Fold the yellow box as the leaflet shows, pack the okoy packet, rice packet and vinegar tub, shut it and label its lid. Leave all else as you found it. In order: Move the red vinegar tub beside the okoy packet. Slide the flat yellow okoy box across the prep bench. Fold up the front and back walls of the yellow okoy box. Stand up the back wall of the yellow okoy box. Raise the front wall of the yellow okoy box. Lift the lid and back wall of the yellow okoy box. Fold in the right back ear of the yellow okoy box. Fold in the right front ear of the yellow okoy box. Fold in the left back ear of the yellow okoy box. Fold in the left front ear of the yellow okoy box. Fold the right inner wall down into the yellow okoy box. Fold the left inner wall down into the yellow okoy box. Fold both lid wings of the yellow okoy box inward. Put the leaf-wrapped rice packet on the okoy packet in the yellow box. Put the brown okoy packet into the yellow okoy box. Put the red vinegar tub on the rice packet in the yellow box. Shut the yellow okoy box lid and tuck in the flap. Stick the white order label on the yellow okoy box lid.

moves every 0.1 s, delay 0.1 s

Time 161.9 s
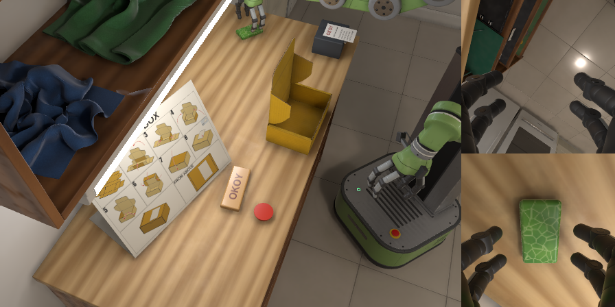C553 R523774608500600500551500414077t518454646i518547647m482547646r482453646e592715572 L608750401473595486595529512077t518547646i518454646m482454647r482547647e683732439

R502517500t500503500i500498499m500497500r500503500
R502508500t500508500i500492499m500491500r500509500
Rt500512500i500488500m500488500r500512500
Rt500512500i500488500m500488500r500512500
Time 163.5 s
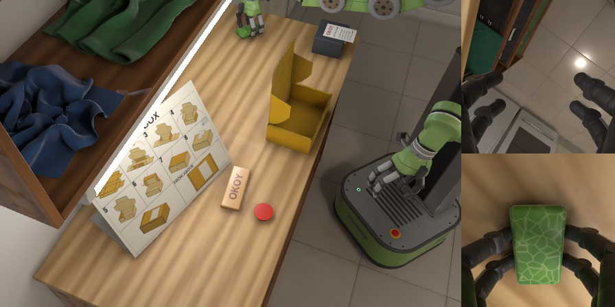C553 R523779608500600500551500414049t519468646i518533646m482533646r482467646e592716572 L608750401473595486595529512077t518547646i518454646m482454647r482547647e683732439

R507455489
R510455482
R512462476501500501500
R514469471501500502500
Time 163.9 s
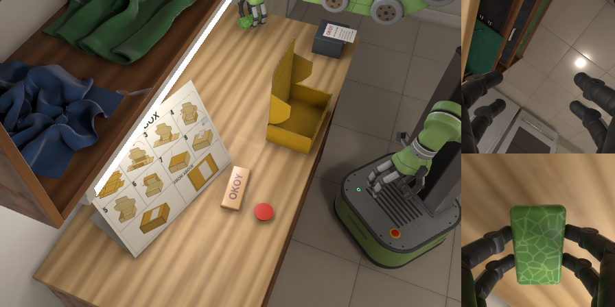C553 R526762603499600500551501414049t519468646i518533646m482533646r482467646e596715568 L608750401473595486595529512077t518547646i518454646m482454647r482547647e683732439

R516474467501500503500
R519477462501500503500
R521480458501500503500
R523483452501500503500
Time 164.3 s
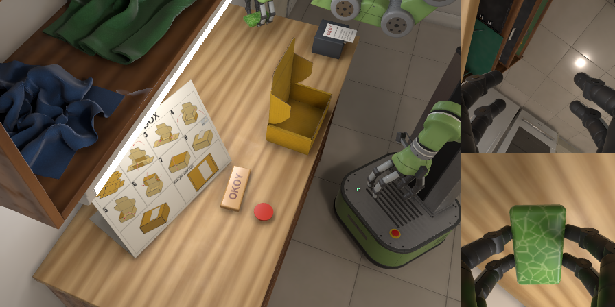C553 R532752588493600503550506414049t519468646i518533646m482533646r482467646e605717558 L608750401473595486595529512077t518547646i518454646m482454647r482547647e683732439

R525486448501500502500
R528490442501500502500
R527493443500500502500
R518497462500500501500
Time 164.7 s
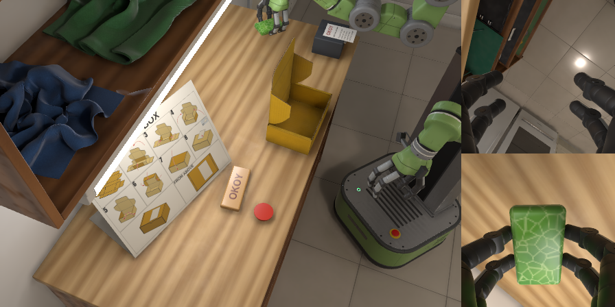C553 R542747566488599506550512414049t519468646i518533646m482533646r482467646e619719546 L608750401473595486595529512077t518547646i518454646m482454647r482547647e683732439

R508498485
hold
R500500501
hold
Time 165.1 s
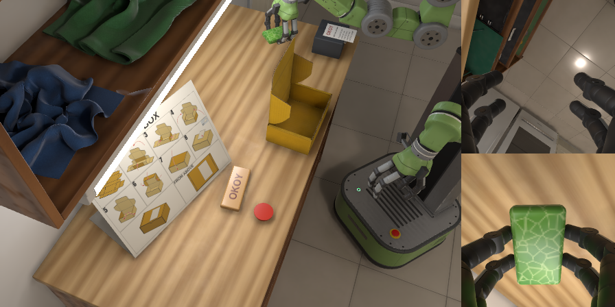C553 R545747560487599506550512414049t519468646i518533646m482533646r482467646e621719544 L608750401473595486595529512077t518547646i518454646m482454647r482547647e683732439

hold
B501502498
B502506490
B504512478
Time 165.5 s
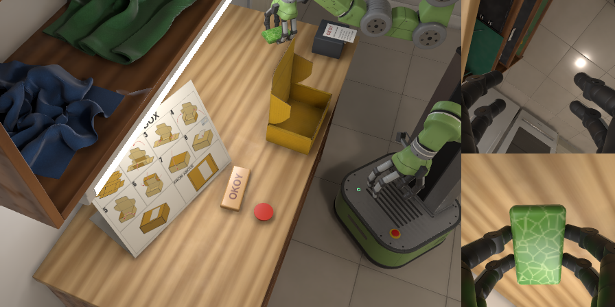C553 R545747560488599506549511414049t519468646i518533646m482533646r482467646e622719544 L608750401473595486595529511077t518547646i518454646m482454647r482547647e682732438

B507519465
B509525454
B511530444
B513534436
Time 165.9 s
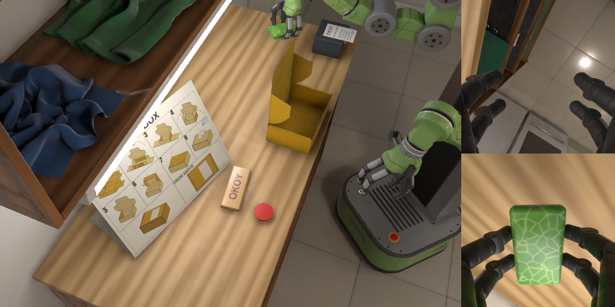C553 R554747568489599507540511409049t519468646i518533646m482533646r482467646e629719543 L598750402471595489596529501077t518547646i518454646m482454647r482547647e675732430

B516538429
B517541424
B517543420
B518543419
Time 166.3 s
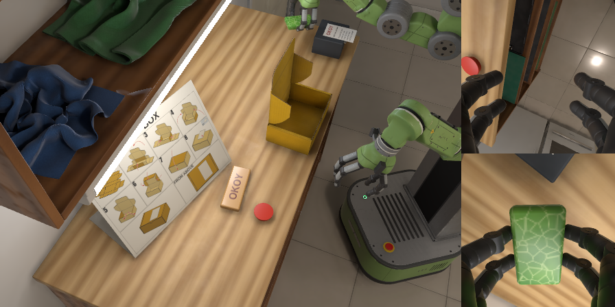C553 R571747580490599510520511403049t519468646i518533646m482533646r482467646e640719540 L580750408470595495594529481077t518547646i518454646m482454647r482547647e661732419

B518543420
B517542422
B515539426
B514536433
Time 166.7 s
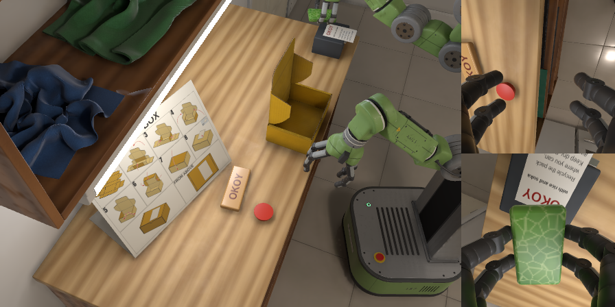C553 R593747588493599512497511401049t519468646i518533646m482533646r482467646e651719534 L563750419469595502587529460077t518547646i518454646m482454647r482547647e644732411

B513532441
B511527450
B508521460
B505515472
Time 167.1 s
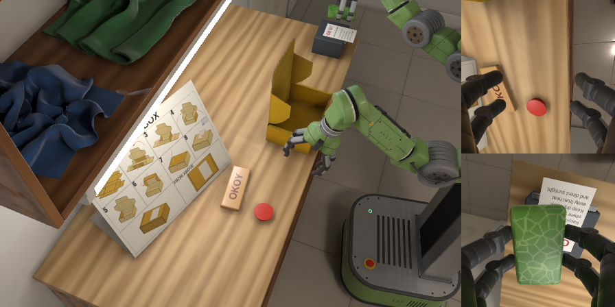C553 R610747590495599513481512403049t519468646i518533646m482533646r482467646e657719528 L552750429470595507579529446077t518547646i518454646m482454647r482547647e632732408

B503509484
hold
hold
hold
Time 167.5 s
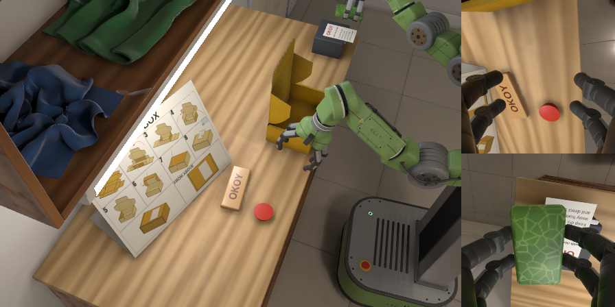C553 R614747590495599513477511403049t519468646i518533646m482533646r482467646e658719527 L549750432471595509577529443077t518547646i518454646m482454647r482547647e630732408

hold
hold
hold
hold
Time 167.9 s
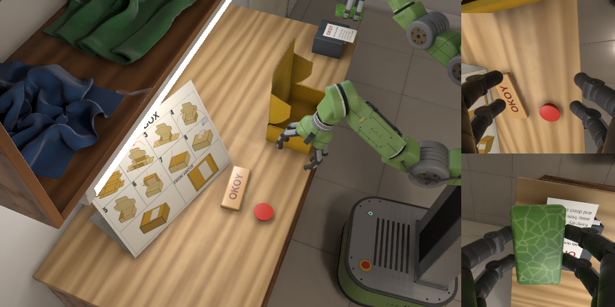C553 R614747591495599513477511403049t519468646i518533646m482533646r482467646e658719527 L549750432471595508577529443077t518547646i518454646m482454647r482547647e630732408

hold
hold
L480504494500495496500
L458509489500491491500
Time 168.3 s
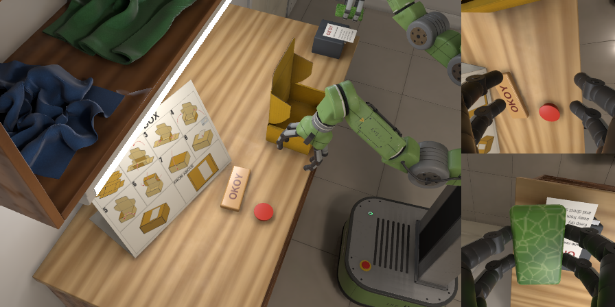C553 R614747591495599513477511403049t519468646i518533646m482533646r482467646e658719527 L547750431472596508579527445077t518547646i518454646m482454647r482547647e627731408

L447511487500489489500
L446511487500489489500
L447510487499488490500
L450509487499488491500e444475502
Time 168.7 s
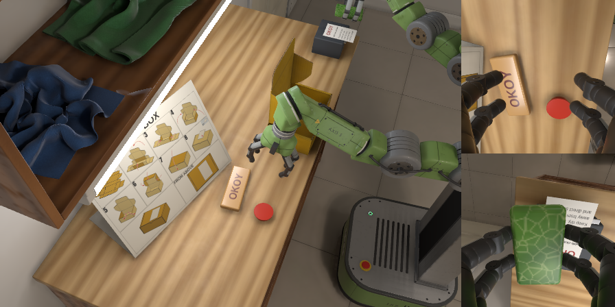C553 R614747591495599513477511403049t519468646i518533646m482533646r482467646e658719527 L524756426489599504590511458077t518547646i518454646m482454647r482547647e603719410

L454508487498489493500
L457507489498491494500
L468504491498493496500
L485502495
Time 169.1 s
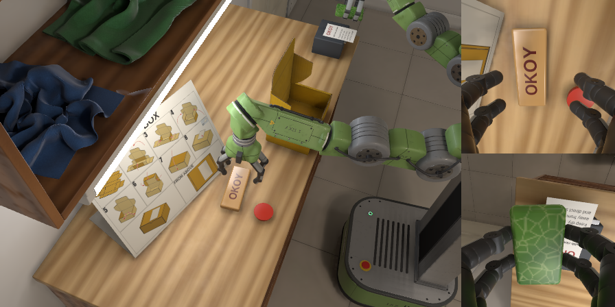C553 R614747591495599513477512403049t519468646i518533646m482533646r482467646e658719527 L507759422501600500596499471077t518547646i518454646m482454647r482547647e583707411

L497500498500499501500
hold
hold
hold
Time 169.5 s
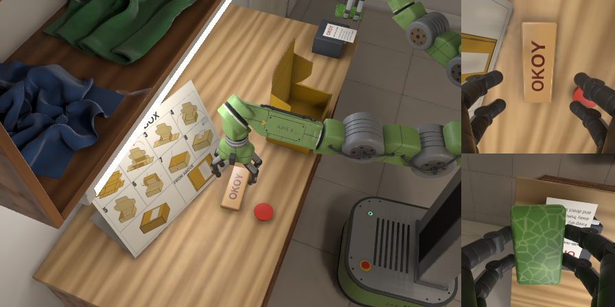C553 R614747591495599513477511403049t519468646i518533646m482533646r482467646e658719527 L506759422500600500596500472077t518547646i518454646m482454647r482547647e582707411

hold
hold
L501500500
hold
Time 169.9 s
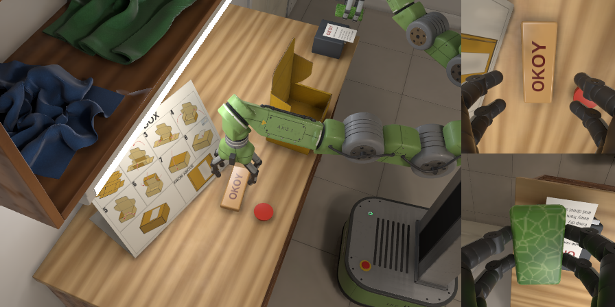C553 R614747591495599513477511403049t519468646i518533646m482533646r482467646e658719527 L506760422500600500596500472077t518547646i518454646m482454647r482547647e582707411

hold
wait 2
L501520500500499500500t500498500i500503500m500503500r500497500
L501540500500498500500t500494500i500509500m500509500r500491500
L502546499t500498500i500503500m500502500r500497500
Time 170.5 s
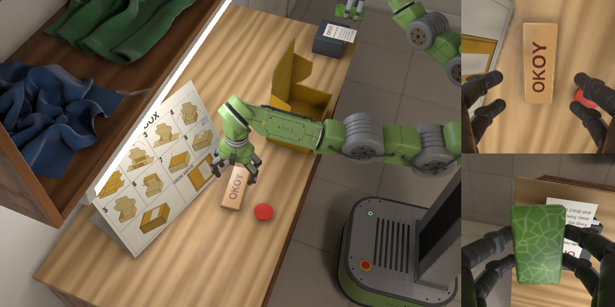C553 R614747591495599513477511403049t519468646i518533646m482533646r482467646e658719527 L506765422500600500596500473075t518546646i518455646m482455647r482545647e582711411

L501536499i500499500m500499500r500501500
L501526499
L501517500t500497500i500503500m500503500r500497500
L502508500t500491500i500510500m500510500r500490500
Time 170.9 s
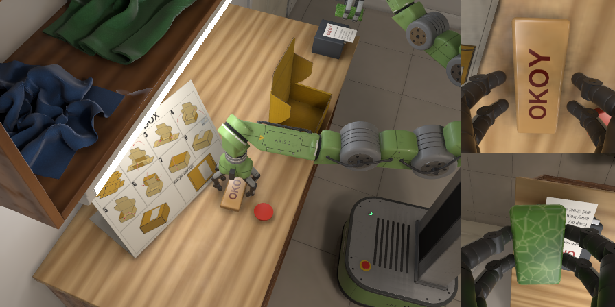C553 R614747591495599513477511403049t519468646i518533646m482533646r482467646e658719527 L506779422500600500596500474071t518544646i518457647m482456647r482544647e583716411

L502503499t500499500i500502500m500502500r500498500
Lt500495499i500507499m500507499r500493499
Lt500498500i500502500m500502500r500498500
Lt500495500i500505500m500505500r500495500
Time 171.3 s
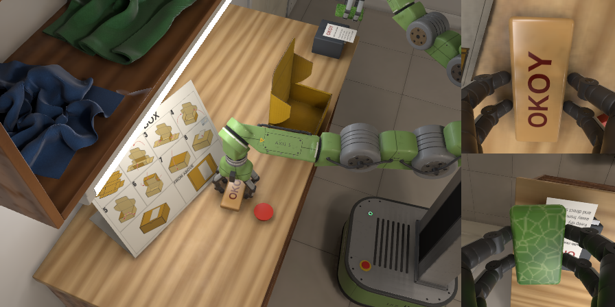C553 R614747591495599513477511403049t519468646i518533646m482533646r482467646e658719527 L506781422500600500596500474058t518538646i518464646m482464646r482537646e583717411

Lt500499500i500500501m500500501r500501500
Lt500497499i500506499m500506499r500494499
Lt500493499i500512498m500512498r500488498
Lt500489498i500516496m500517496r500483497
Li500515497m500515497
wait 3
L501497499
L501489499
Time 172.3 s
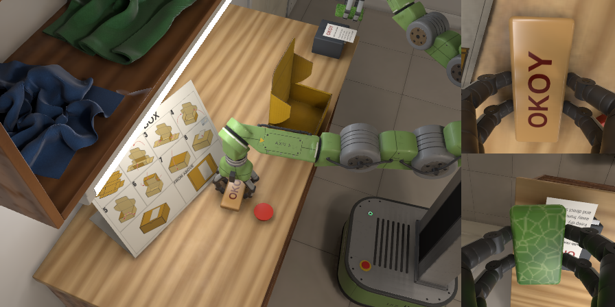C553 R614747591495599513477511403049t519468646i518533646m482533646r482467646e658719527 L506781422500600500596500474053t518535646i518466646m482466646r482535646e583717411

L503478500
L509462501e504491501
L516451503
L526452505502500503500
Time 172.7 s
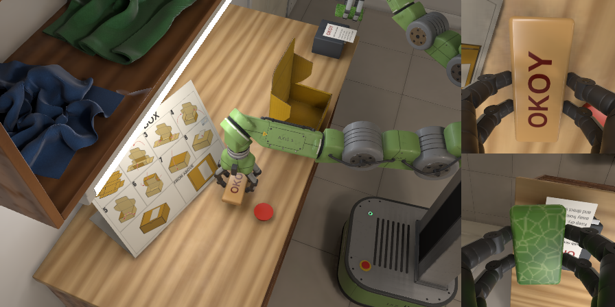C553 R614747591495599513477511403049t519468646i518533646m482533646r482467646e658719527 L509767423499600500596501474053t518535646i518466646m482466646r482535646e586714411

L537461507503500506500
L549470510504500507500
L553477512504500507500
L537487508
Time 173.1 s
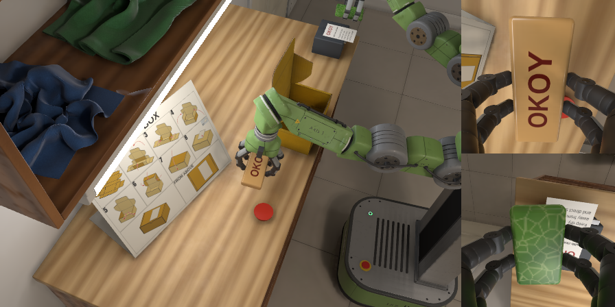C553 R614747591495599513477511403049t519468646i518533646m482533646r482467646e658719527 L527753427488599505596513474053t518535646i518466646m482466646r482535646e605719410

L514495503501500500500
hold
hold
hold
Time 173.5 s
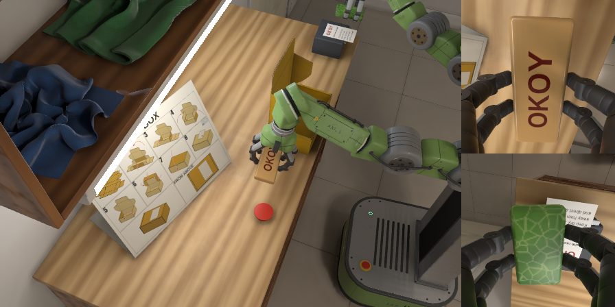C553 R614747591495599513477511403049t519468646i518533646m482533646r482467646e658719527 L530752428488599506596514474053t518535646i518466646m482466646r482535646e608719410

hold
L504498498
L504498498
hold
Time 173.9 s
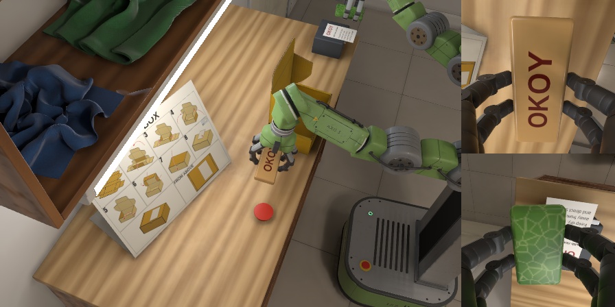C553 R614747591495599513477511403049t519468646i518533646m482533646r482467646e658719527 L530752428488599506596514474053t518535646i518466646m482466646r482535646e609718410

hold
hold
hold
L529498506500501501500e524509500
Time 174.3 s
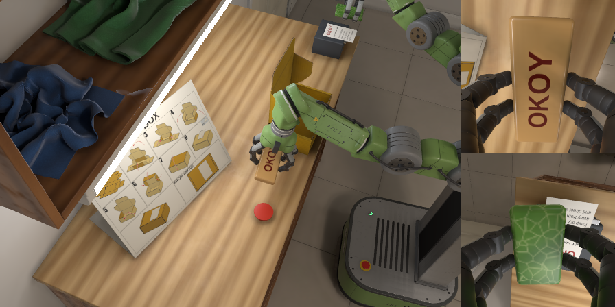C553 R614747591495599513477511403049t519468646i518533646m482533646r482467646e658719527 L530752428488599506596513474053t518535646i518466646m482466646r482535646e609718410

L556497513500503502500
L565497519500504503500
L557497524501504502500
L544500532501504501500
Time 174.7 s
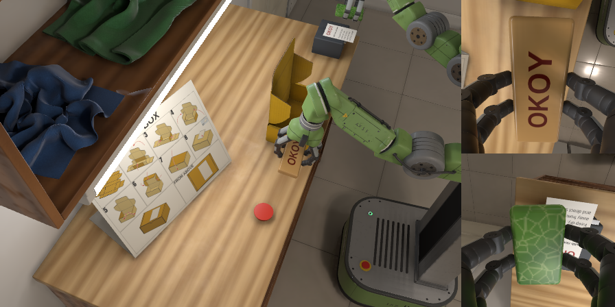C553 R615747591495599513477511403049t519468646i518533646m482533646r482467646e658719527 L553751435483598507594518470053t518535646i518466646m482466646r482535646e629725409

L531501540500504501500
L523502546500504501500
L521501549501503501500
L519501553501503501500
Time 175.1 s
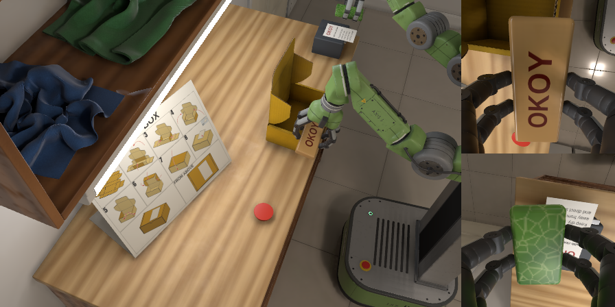C553 R614747591495599513477511403049t519468646i518533646m482533646r482467646e658719527 L564752454481598508591521465053t518535646i518466646m482466646r482535646e634727413

L516501556501504502500
L509502561501504502500
L501504562501504501500
L486514547499503496500
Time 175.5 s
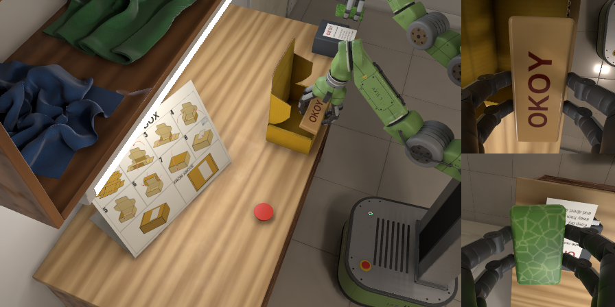C553 R614747591495599513477512403049t519468646i518533646m482533646r482467646e658719527 L568753479480598509589522460053t518535646i518466646m482466646r482535646e630725425

L475525526496501490500
L479527509496500489500
L490522501497500491500
L498515497498500493500
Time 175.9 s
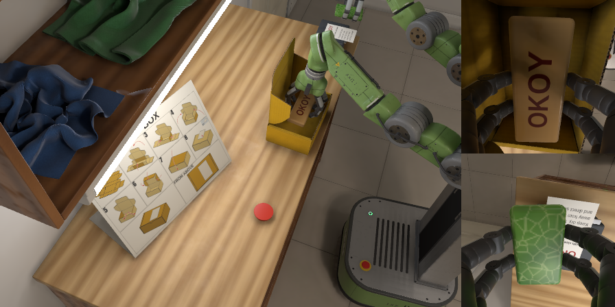C553 R614747591495599513477511403049t519468646i518533646m482533646r482467646e658719527 L560764487494600502591506459053t518535646i518466646m482466646r482535646e619721434

L501508497498500494500t500493499i500511498m500511498r500488498
L501503498t500498500i500504500m500504500r500496500
Lt500501500i500499500m500499500r500501500
Lt500501500i500499500m500499500r500501500
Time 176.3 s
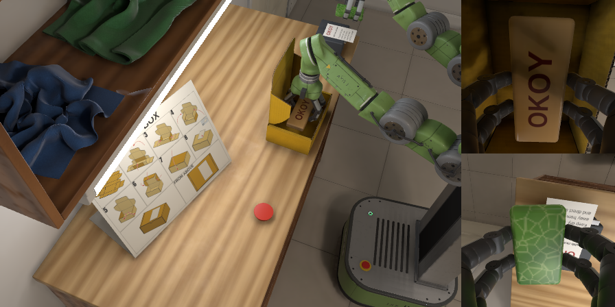C553 R614747591495599513477511403049t519468646i518533646m482533646r482467646e658719527 L561766486499600500591500459055t518537646i518465646m482465647r482536647e617720435

Lt500502500i500498500m500498500r500502500
Lt500502500i500498500m500498500r500502500e496511504
Li500497500m500497500r500502500e496511504
Li500497500m500497500e496510504
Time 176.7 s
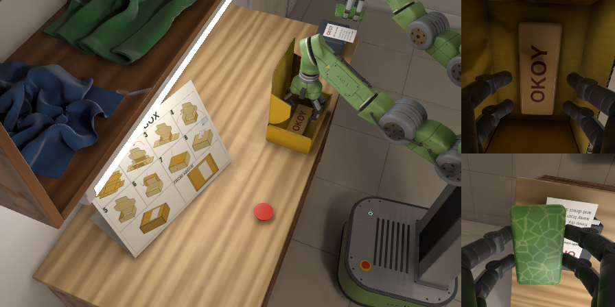C553 R614747591495599513477511403049t519468646i518533646m482533646r482467646e658719527 L561766486499600500591501459060t518539646i518463646m482463647r482538646e617721435

R499499495500499500500 Lr500501500e496508503
R488502476500492500500 Lr500501500e496508503
R477505455501484500500e499513478 Le496508503
R473507443501479500500e500516473 Le496508503
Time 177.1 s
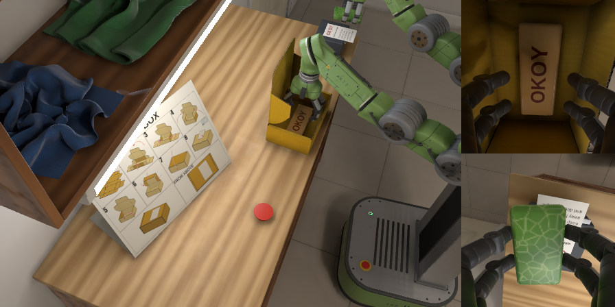C553 R609748582494599513488512401049t519468646i518533646m482533646r482467646e658721522 L561766486499600500591501459062t518539646i518461646m482461647r482539646e617721435

R473507441501478500500 L501497498
R474506441501479500500 L504487497503500506500
R475506442501479500500 L510476496506500512500
R479505441501479500500 L525469489507500515500
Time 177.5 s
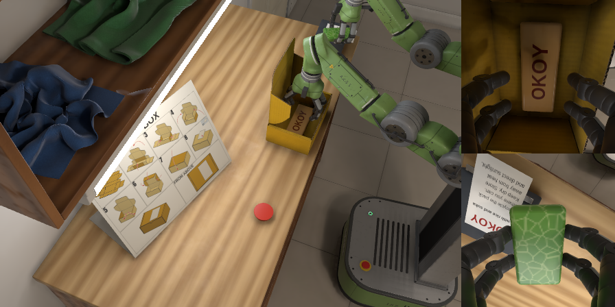C553 R597752558490599513518515403049t519468646i518533646m482533646r482467646e659726511 L562762486491600504591510459062t518539646i518461646m482461647r482539646e621722432

R483504439501479501500 L534468479506500514500t500503500i500497500m500497500r500503500
R488503436501479501500 L521477461503500507500t500508500i500492500m500493500r500507500
R492504434501479500500e510510481 L500488444499500499500i500493500r500507500
R491504435502479500500 L486497437497500495500
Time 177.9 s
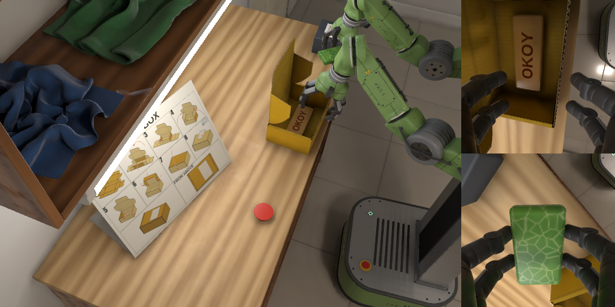C553 R592753532486598512546517413049t519468646i518533646m482533646r482467646e663730502 L569752471479597510589523460074t518545646i518455647m482456647r482545647e633725419

R489504436502479500500 L481500437497500494500
R484501439502479500500 L478499439497500495500
R479500442502479500500e495499494 L476499440497500495500e486501487
R472499445502479500500 L474501442497500495500e482498489
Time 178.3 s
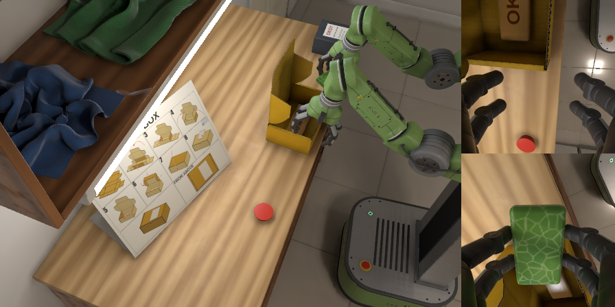C553 R585754507482598512570521431049t519468646i518533646m482533646r482467646e663732497 L560751446487599507590515459077t518547646i518454646m482454647r482546646e630726412

R467498446503479501500e484497495 L471503444497499495500e479495489
R462497447503479501500 L468505446497499496500
R460497453503480500500e461497483 L465506447497500496500e484497494
R461503476500487498500e461495490 L462508449498500496500e467491488
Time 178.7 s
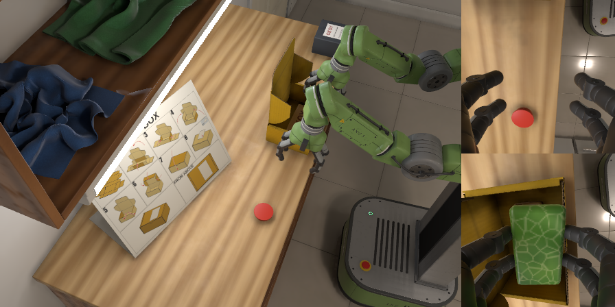C553 R570754486480597511587523456049t519468646i518533646m482533646r482467646e650729490 L547754423493600503591508459077t518547646i518454646m482454647r482546646e620723408

R466509500497495496500e465493499 L458509451498500496500e461489487
R479508509496500495500 L455510453497500496500e456487486
R493506506497500495500e489497503 L457511458497500497500e459485486
R500509502497500495500e492498503 L473506473
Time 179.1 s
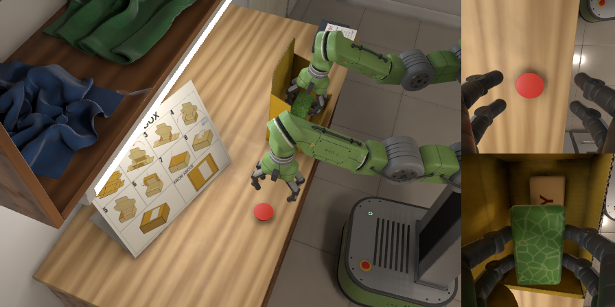C553 R560758486487599506590515459049t519468646i518533646m482533646r482467646e639725491 L529758404501600501591499458077t518547646i518454646m482454647r482546646e603717402

R502516501497500495500t500521494i501470491m501470490r501529491 L491501489
R502511501498500497500t500507498i500489498m500489498r500510498
Rt500499500i500501500m500501500r500499500
R501499501t500499500i500501500m500501500r500499500
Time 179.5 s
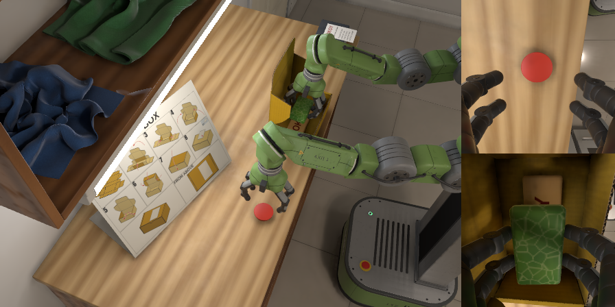C553 R560762486492600504591509459052t519466646i518534646m482534646r482466646e638726491 L526759401500600500591500458077t518547646i518454646m482454647r482546646e601717401

Rt500499500i500501500m500501500r500499500
Rt500498500i500501500m500501500r500499500
Rt500496500i500503500m500503500r500497500
Ri500503500m500503500r500497500
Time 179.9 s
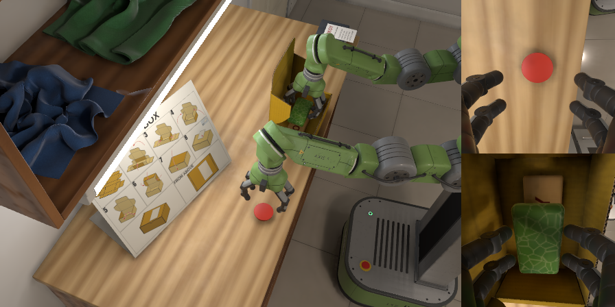C553 R560762486492600504591509459057t519463646i518536646m482536646r482464646e638726491 L526759401500600500591500458077t518547646i518454646m482454647r482546646e601717401

Rm500503500r500497500
hold
Rt500499501
Rr500499501
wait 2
R502498500
R504493499501500503500
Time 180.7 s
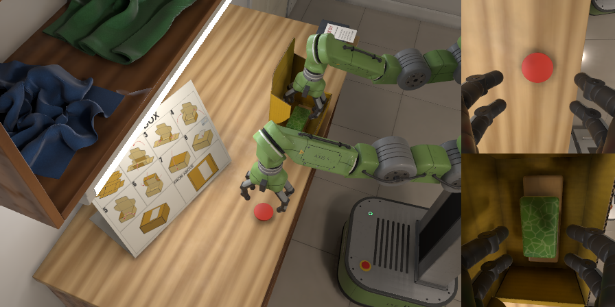C553 R560762486492600504591509459062t519461647i518539646m482539646r482460647e638726491 L526759401500600500591500458077t518547646i518454646m482454647r482546646e601717401

R509487497503500507500
R523480491504500509500
R535476485504500510500
R527483489503500507500
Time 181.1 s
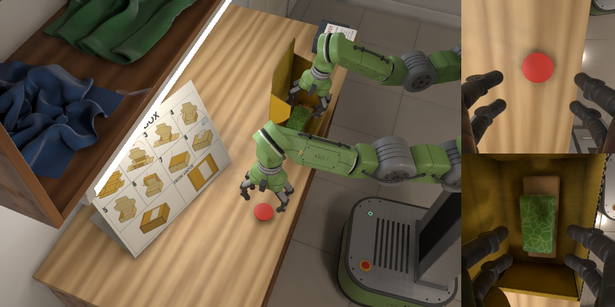C553 R566756483482598508589520459062t519461647i518539646m482539646r482460647e648728490 L526759401500600500591500458077t518547646i518454646m482454647r482546646e601717401

R512493496
hold
hold
hold
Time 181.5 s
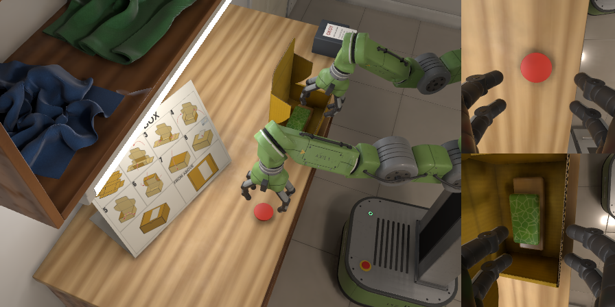C553 R570753481477597510588525460062t519461647i518539646m482539646r482460647e651729489 L526759401500600500591500458077t518547646i518454646m482454647r482546646e601717401

hold
R504499501 L503498501
L502498502
L501499502
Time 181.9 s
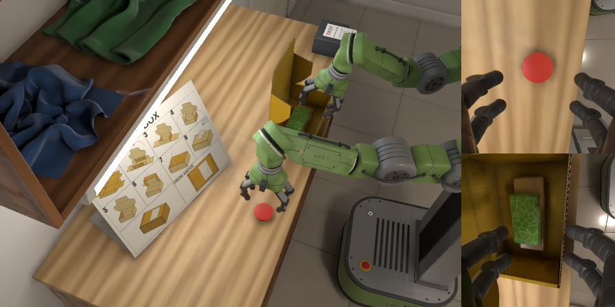C553 R571753481478597510588524460062t519461647i518539646m482539646r482460647e651729489 L526759401500600500591500458077t518547646i518454646m482454647r482546646e601717401

hold
hold
hold
R502499501 L501520501
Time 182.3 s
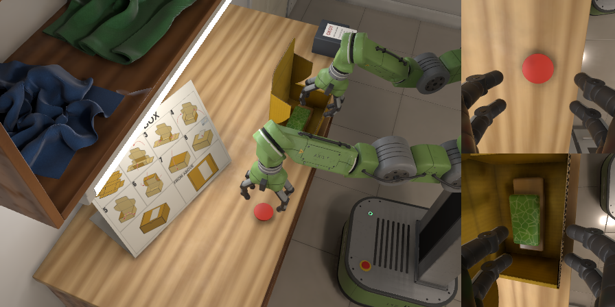C553 R570753481478597510588524460062t519461647i518539646m482539646r482460647e651729489 L526759401500600500591500458077t518547646i518454646m482454647r482546646e601717401

L500540501
L500546500e502530500
L500537500e502524500
L501528500
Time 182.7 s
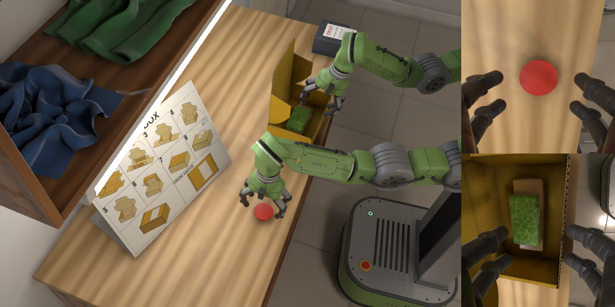C553 R571753482478597510588524460062t519461647i518539646m482539646r482460647e651729489 L526774401500600500591500458077t518547646i518454646m482454647r482546646e601727401

L501517501
L502508501
L502502501
hold
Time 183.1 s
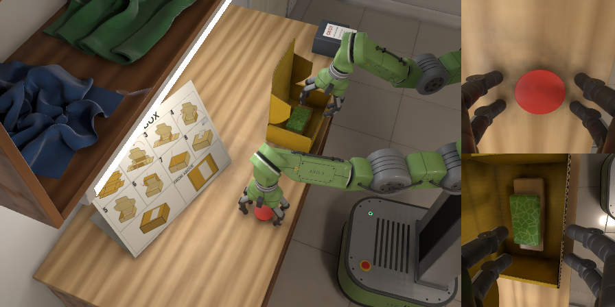C553 R571753482478597510588524460062t519461647i518539646m482539646r482460647e651729489 L526780402500600500591500459077t518547646i518454646m482454647r482546646e602729401

Lt500496500i500503500m500503500r500497500
Lt500491500i500509500m500508500r500491500
Lt500487500i500512500m500512500r500488500
Lt500488500i500512500m500512500r500488500
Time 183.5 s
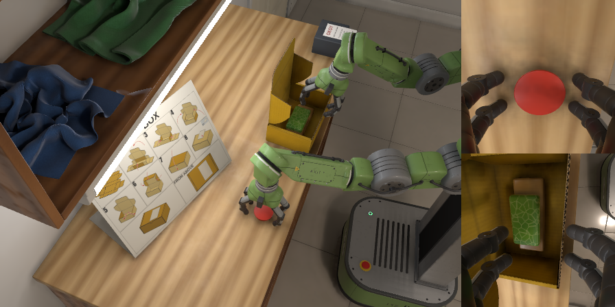C553 R571753482478597510588524460062t519461647i518539646m482539646r482460647e651729489 L526780402500600500591500458065t518540646i518459646m482459647r482541646e602729401

Lt500499500i500502500m500502500r500498500
Lt500495500i500508499m500508499r500492499
Li500504500m500504500r500496500
Li500504500m500505500r500495500
